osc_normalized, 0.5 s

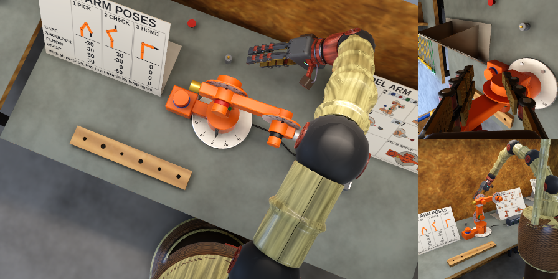R 701 125 280, -12 71 -70, 11 -69 -72, 44. Base. Camera 264 101 1417, 16 6 -99, 37 -93 0

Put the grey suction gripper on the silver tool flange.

[0.159, 0.324, -0.395, -0.494, -0.182, 0.186, 0.33, 0.000, 0.000, 0.000]
